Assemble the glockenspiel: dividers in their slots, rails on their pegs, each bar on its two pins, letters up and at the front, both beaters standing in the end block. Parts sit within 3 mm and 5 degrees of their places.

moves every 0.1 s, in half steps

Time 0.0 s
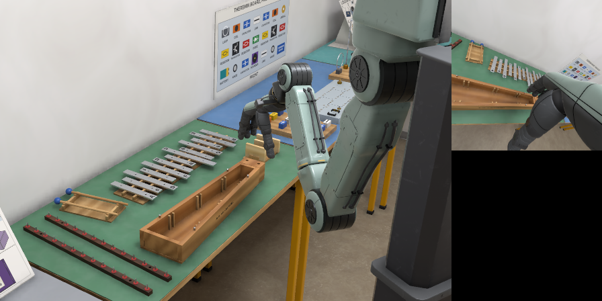C526 R527680636500600500449500586115t519487648i527625649m505626650r484626645e566681552

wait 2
Ri501500500m501500500r500488501
Ri502500500m502500500r500451492
Ri503500500m502500500r502429465
Rm502500500r503439437
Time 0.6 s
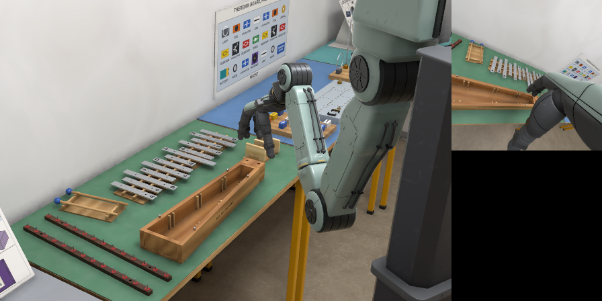C526 R527680636500600500449500586115t519487648i529625649m507626650r483578637e566681552

Rr503470444
hold
Rr500500491
Rr500500497
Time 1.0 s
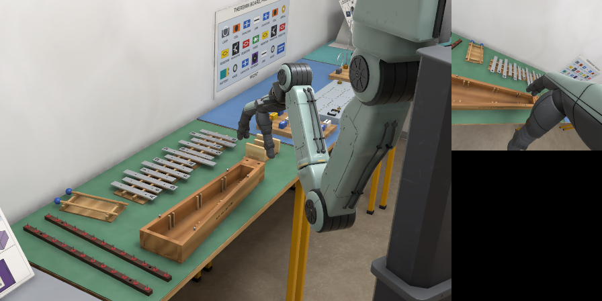C526 R527680636500600500449500586115t519487647i530625649m508626650r486548581e566681552

B500500498
B500500492
B500500485
B500500477
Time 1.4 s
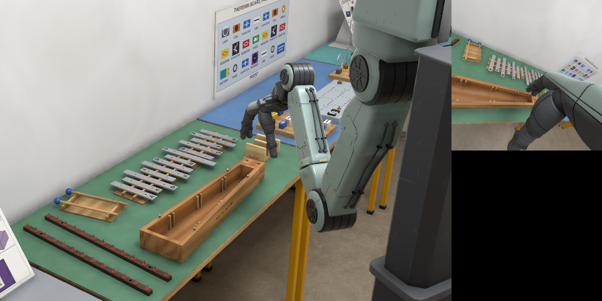C526 R530681637500600500451500587115t519487647i530625649m508626650r486548580e567681553

B500500470
R503500500 B500500464
B500500457
B500500452
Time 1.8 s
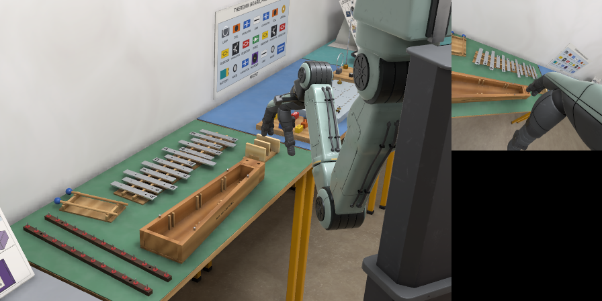C526 R546681643500600500460500592115t519487647i530625649m508626650r486548580e573681555

R501500501 B500500447
B500500443
B500500439
B500500436
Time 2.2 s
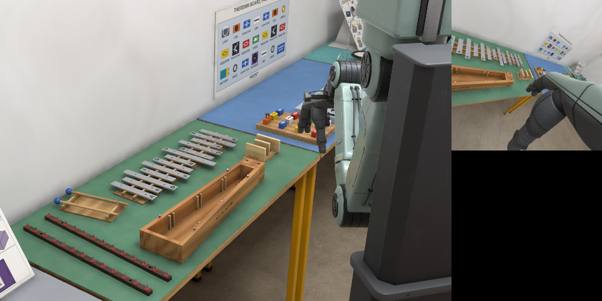C526 R572681648500600500477500597115t519487647i530625649m508626650r486548580e583681556

B500500435
B500500435
B500500434
B500500434
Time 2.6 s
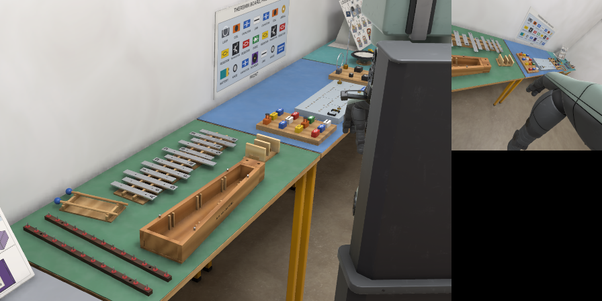C526 R602681648500600500497500600115t519487647i530625649m508626650r486548580e594681556

B500500436
B500500439
B500500442
B500500446
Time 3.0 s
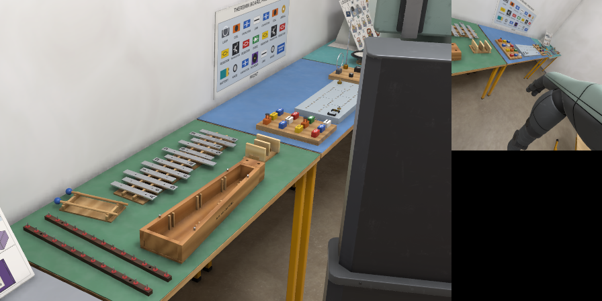C526 R630681642500600500517500599115t519487647i530625649m508626650r486548580e605681554

B500500451
B500500456
B500500462
B500500469
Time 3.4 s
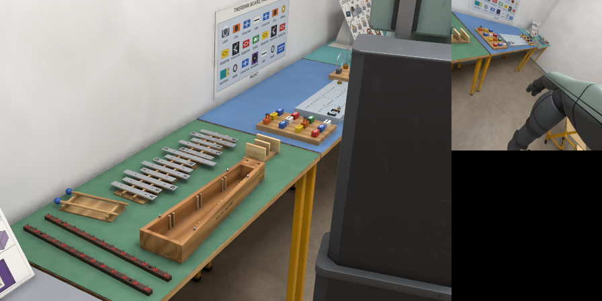C526 R649681635500600500530500595115t519487647i530625649m508626650r486548580e612681551

B500500476
R497500500 B500500483
R496500501 B500500490
B501500497
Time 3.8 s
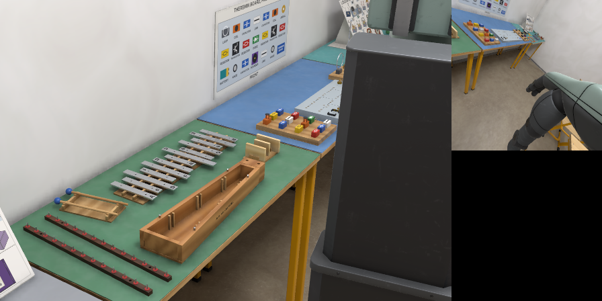C526 R657681631500600500535500594115t519487647i530625649m508626650r486548580e615681549

B505500503
B510500508
B517500512
B523500515
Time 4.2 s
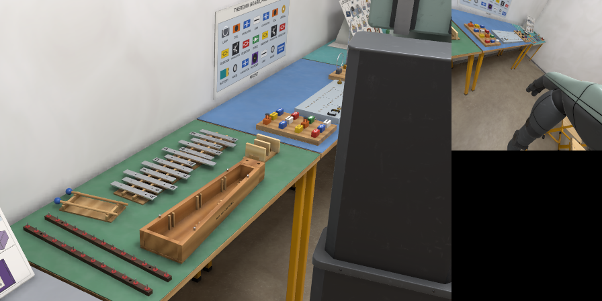C526 R655680636500600500534500594115t519487647i530625649m508626650r486548580e615681554

B529500519
B534501523
B539501526
B544501528
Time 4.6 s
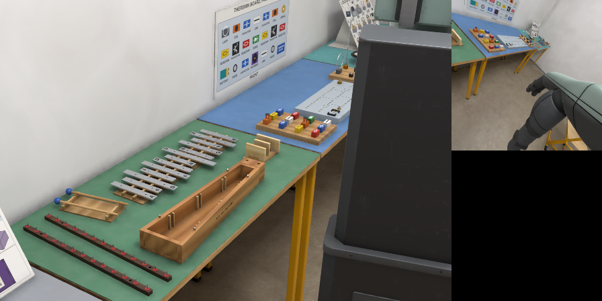C526 R651680655500600500527500596115t519487647i530625649m508626650r486548580e617681569

R500500503 B549501531
B553502534
B555502536
B558502536
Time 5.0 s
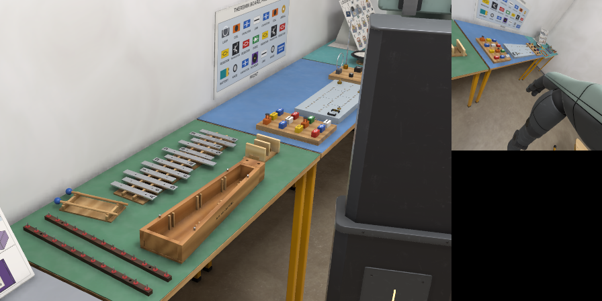C526 R641680683500600500517500599115t519487647i530625649m508626650r486548580e616681594

R497500500 B560502537
B562502539
B563503541
B564503541
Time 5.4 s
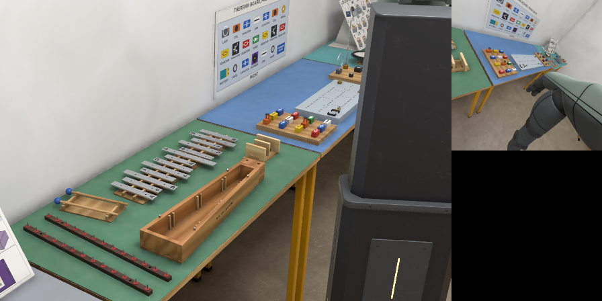C526 R626681714500600500505500600115t519487647i530625649m508626650r486548580e612681623

B564502539
B562502538
B560502539
B559502538
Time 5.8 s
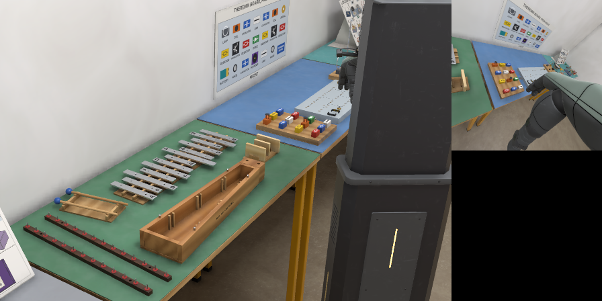C526 R608681744500600500493500600115t519487647i530625649m508626650r486548580e605681652

B557502536
B554502534
B550502532
B545502529
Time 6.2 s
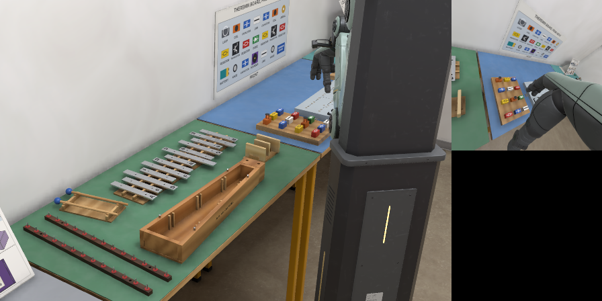C526 R588681769500600500482500598115t519487647i530625649m508626650r486548580e596681677

B540501524
R502498496 B535501520
B530501519
B524501516
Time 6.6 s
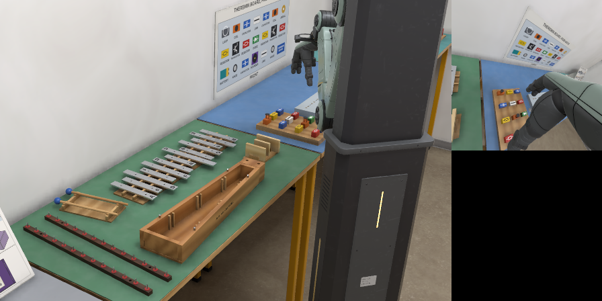C526 R575681783500600500475500597115t519487647i530625649m508626650r486548580e588681692

R501498499 B518501511
B513501507
B506501504
hold
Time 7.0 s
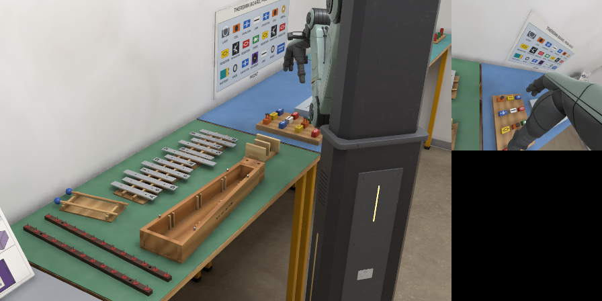C526 R570681788500600500472500596115t519487647i530625649m508626650r486548580e586681698

hold
hold
hold
hold
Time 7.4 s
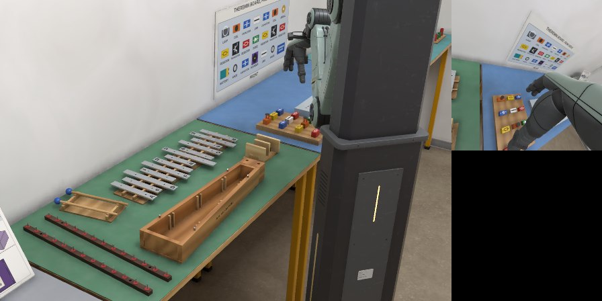C526 R570680788500600500472500596115t519487647i530625649m508626650r486548580e586681697

hold
hold
Ri500499500 B500500500
R496506496500504500500t500504501i500494501m500496500
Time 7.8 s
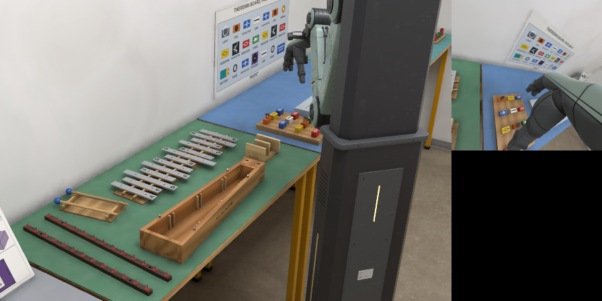C526 R569680788500600500472500596115t519487647i530625649m508626650r486548580e586681697

R492512491500508500500t500507501i500491501m500493500
R487518485500512500500t500510501i500489500m500490500
R484524479500516500500t500510500i500489500m500489500
R482530476500520500500t500510500i500489500m500489500
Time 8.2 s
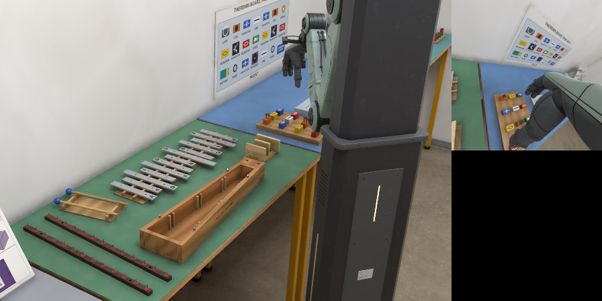C526 R567685785500600500481500598097t520497649i530612650m508616650r486548580e584683692

R479530476503520500500t500511500i500490500m500489500
R480530475503520500500t500511500i500489500m500489500
R482530476500520500500t500512500i501489500m500489500
R482530476500520500500t500511500i501489500m500489500
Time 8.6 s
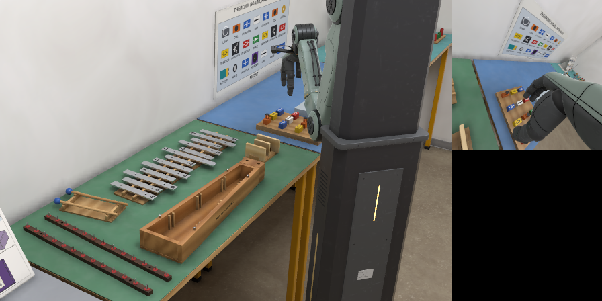C526 R563691779500600501497499600071t520510649i530598650m508602650r486548580e583686682

R482530476500520500500t500510500i500489500m500489500
R480530478500520500500t500510500i500489500m500489500
R480532478500518500500t500509500i500489500m500489500
R482532476500518500500t500509500i500489500m500489500
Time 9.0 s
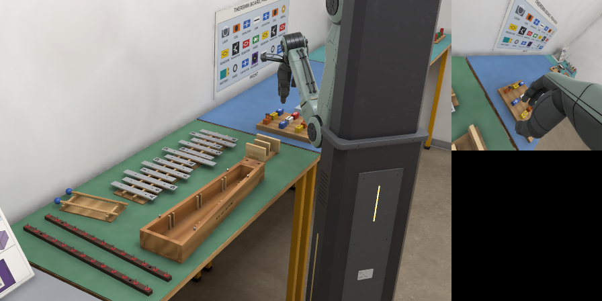C526 R558698774500600501513499599045t520523649i531585650m508588650r486548580e583687674

R482532476500520500500t500510500i500494500m500489500
R480530478501520499500t500510500i500496500m500495500
R482532476501518499500t500504500m500496500
R482532476500518500500t500504500
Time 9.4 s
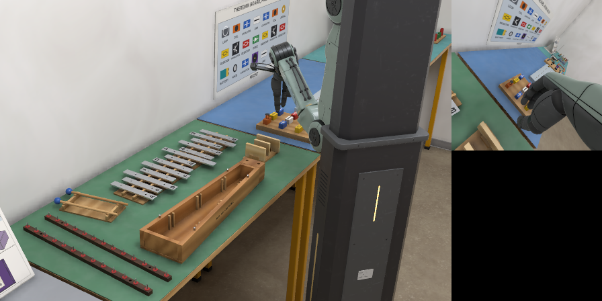C526 R554705769501600502527498596026t520533649i531578650m508579650r486548580e583688669

R483532478500518500500t500503499i499498499m500497499
R481532479500518500500t500501500i499500500m500499500
R481532479500518500500t500501500i500501500
R484534479500518500500i501501500m500501500
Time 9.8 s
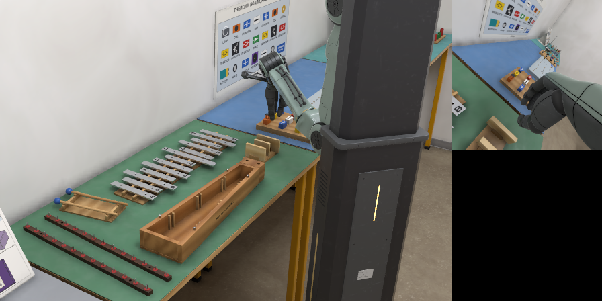C526 R550712764501600502541498591023t520535649i530577650m508577650r486548580e584688666

R484536479500516500500
R486536481500514500500
R487536485500514500500
R489534488500510500500
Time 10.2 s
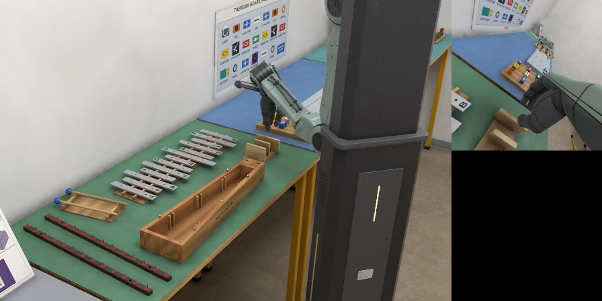C526 R547721760502600503552497586023t520535649i531577650m508577650r486548580e584688664

R493528493499506501500
R497520497
R499514499
R500508500500500500500
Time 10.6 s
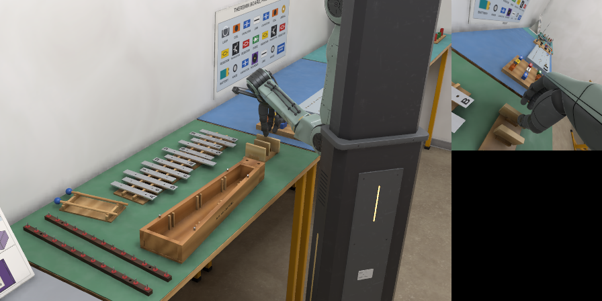C526 R546726759501600502554498584023t520535649i531577650m508577650r486548580e585688664

hold
hold
hold
hold
R499508499
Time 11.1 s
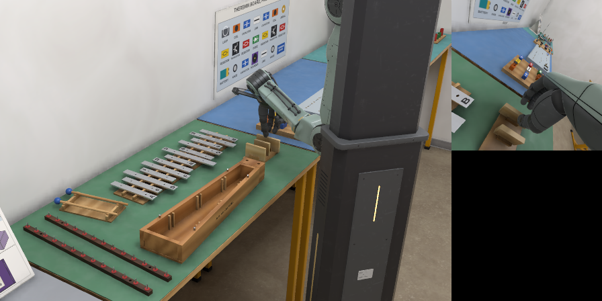C526 R546726759501600502554498584023t520535649i531577650m508577650r486548580e585688664

R499518496
R500524497
R501526499
R500524500
